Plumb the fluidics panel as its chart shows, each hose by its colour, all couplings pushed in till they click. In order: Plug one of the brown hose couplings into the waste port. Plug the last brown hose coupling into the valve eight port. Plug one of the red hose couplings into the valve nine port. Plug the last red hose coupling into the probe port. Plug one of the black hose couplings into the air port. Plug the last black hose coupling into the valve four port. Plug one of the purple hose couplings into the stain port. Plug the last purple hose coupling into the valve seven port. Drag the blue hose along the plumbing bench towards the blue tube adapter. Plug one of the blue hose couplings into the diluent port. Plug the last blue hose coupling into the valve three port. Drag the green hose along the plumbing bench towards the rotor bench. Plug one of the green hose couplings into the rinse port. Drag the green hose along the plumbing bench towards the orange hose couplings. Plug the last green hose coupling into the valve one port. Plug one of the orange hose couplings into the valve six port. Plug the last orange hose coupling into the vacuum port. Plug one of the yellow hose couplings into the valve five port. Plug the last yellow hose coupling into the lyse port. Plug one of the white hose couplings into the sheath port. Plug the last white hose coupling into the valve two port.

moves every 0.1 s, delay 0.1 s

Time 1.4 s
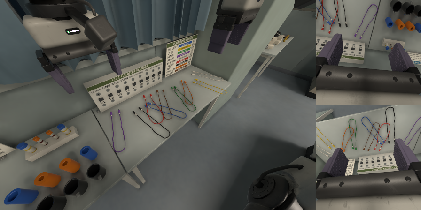C547 R548528332500600500425500434094e613503288 L465535301500600500425500434094e442505225

hold
R500497500 L500497500
R500490500e500491500 L500490500e500491500
R500482500e500482500 L500483500e500482500
R500479500e500478500 L500479500e499478500
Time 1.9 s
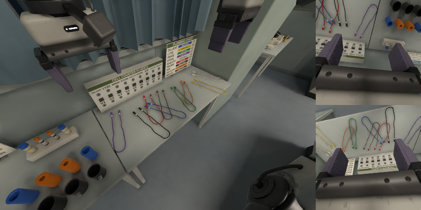C547 R548527332500600500425500434094e613502288 L465534301500600500425500434094e442505225

R500482500e501480500 L500482500e499480500
R500488500e501487501 L500488500e499486500
hold
hold
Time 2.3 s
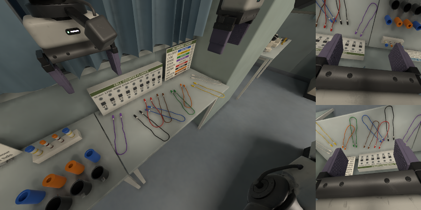C547 R548528332500600500425500434094e613503288 L465535301500600500425500434094e442506225

hold
hold
hold
B500498502
B500492508
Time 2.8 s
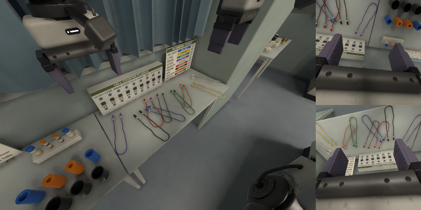C547 R548528332500600500425500434094e613503288 L465535301500600500425500434094e442506225

B500482517
B500471528
B499462537
B498453546
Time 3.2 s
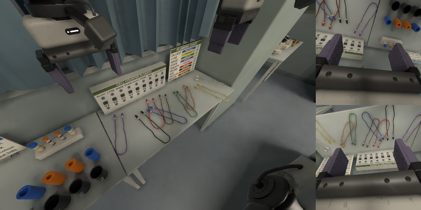C547 R548528332500600500425500434094e613503288 L465535301500600500425500434094e442506225

B496445552
B493439558
B490436562
B487434564
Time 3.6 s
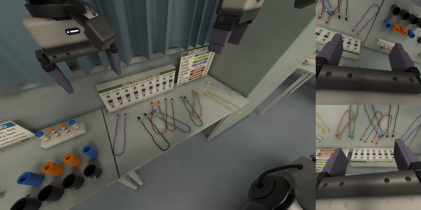C547 R548527332500600500425500434094e613503288 L465535301500600500425500434094e442506225

B483433565
B480435565
B478438563
B477444558
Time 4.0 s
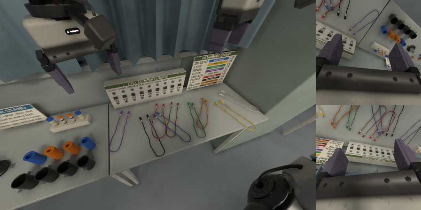C547 R548527332500600500425500434094e613503288 L465535301500600500425500434094e442505225

B477451552
B478458546
B481466539
B485475529
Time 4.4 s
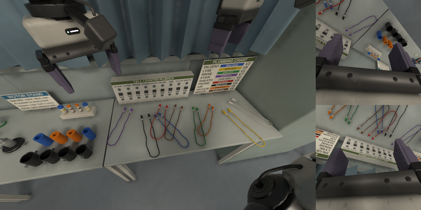C547 R548527332500600500425500434094e613503288 L465535301500600500425500434094e441505225

B489484519
B495492509
hold
hold
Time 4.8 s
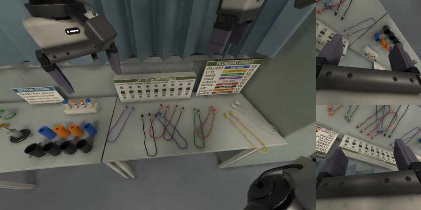C547 R548528332500600500425500434094e613503288 L465535301500600500425500434094e442505225

hold
hold
hold
hold
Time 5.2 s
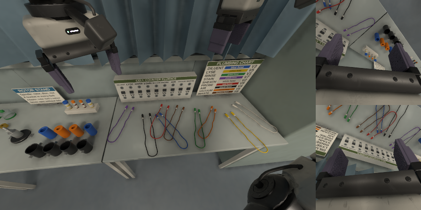C547 R548528332500600500425500434094e613503288 L465535301500600500425500434094e442505225

hold
R505509493
R512518486
R518526480
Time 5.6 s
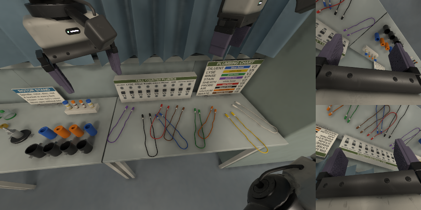C547 R550531329500600500425500434094e617505287 L465535301500600500425500434094e442506225

R521531476
R522534474
R521533475
R517527480
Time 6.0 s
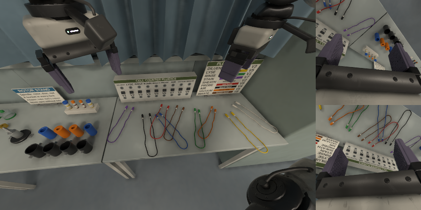C547 R559545319500600500425500434094e631517284 L465535301500600500425500434094e442506225

R512518486
R506509493
hold
R500500500
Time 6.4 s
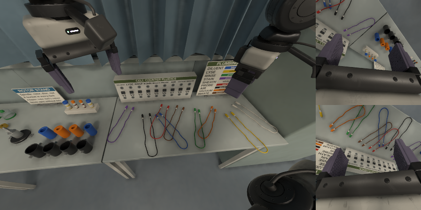C547 R563550315500600500425500434094e636522283 L465535301500600500425500434094e442506225

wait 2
R501501502
R503503505500499501500
R505507510501497501500e504508503
R508511515502495501500e505512505
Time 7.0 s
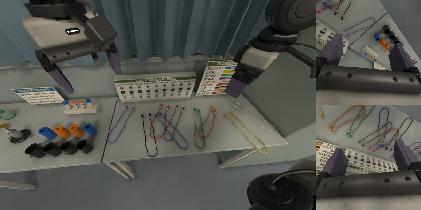C547 R564551317499600500426499433094e637524284 L465535301500600500425500434094e442506225

R510516520502494501500e508519508
R511521525503492502500e509526512
R511527529503490501500
R510532532504488500500
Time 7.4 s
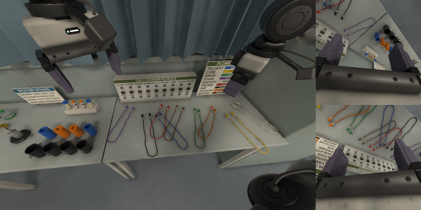C547 R568559326497600503433500426094e640534289 L465535301500600500425500434094e442505225

R508538534504485500500e505539521
R504543535505483499500e502545525
R498547536506480497500e497547528
R491549535506478495500e491545530
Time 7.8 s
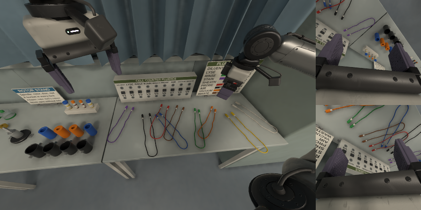C547 R570576340496600509451506413094e641552299 L465535301500600500425500434094e442506225

R483551534506475494500e485544532
R475551532507472492500e480542533
R467550530509470490500e472542534
R460546526510468488500e466537534 Le500500499
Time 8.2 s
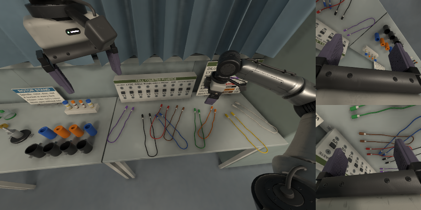C547 R562597355501599517489517402094e632570313 L465535301500600500425500434094e442506225

R453541523511466487500e461530534
R446534521513464485500e457524533
R443528517515464484500e454521530
R441520512516465483500e450514528
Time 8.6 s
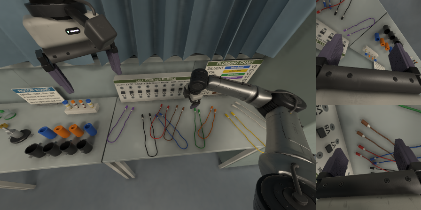C547 R542613364507593535541530414094e614581326 L465535301500600500425500434094e442505225

R440514508517466482500e449508525
R441507506518467481500e451505521
R444501503518469481500e453501517
R447497500518472482500e456497514
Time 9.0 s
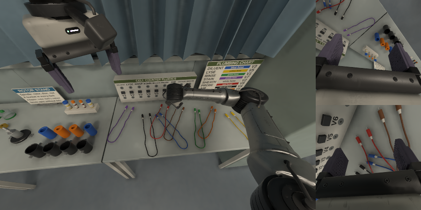C547 R517619367506579561583530453094e593584335 L465535301500600500425500434094e442505225

R452494498517475483500e459494511
R457492496517478485500e464490509
R463491495516481486500e468491506
R469491495513484488500e473493504
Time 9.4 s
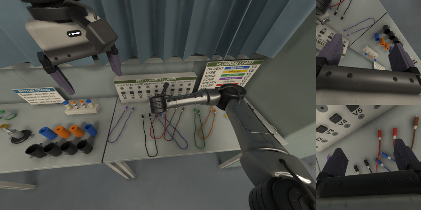C547 R497616366498560580599514492094e577580339 L465535301500600500425500434094e442505225

R475492495511488491500e479492503
R482495496508491493500
R489495497505495496500
R496498499503498498500
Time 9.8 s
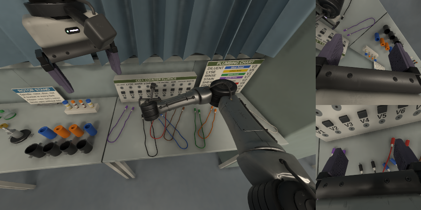C547 R487613364491548587600501509094e570578340 L465534301500600500425500434094e442505225

R499500500
hold
hold
R502501500499500500460
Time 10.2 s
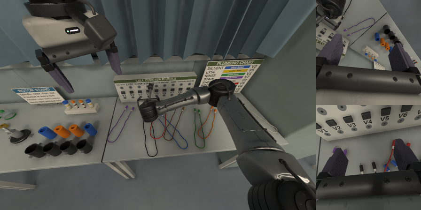C547 R486612364491547588599500510094e569578340 L465535301500600500425500434094e442505225

R513505500499503501460
R526510501498508501460
R539515501497512500500
R547517501496514500460
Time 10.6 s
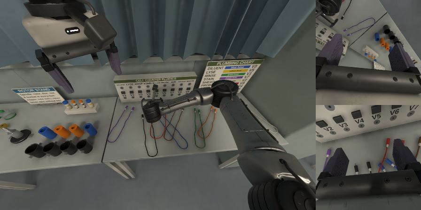C547 R496616364499549587600501500081e576579339 L465535301500600500425500434094e442505225

R550519501496515501460
R551519501496516501460
R552520501496516501464
R551520501496515501500e530502491
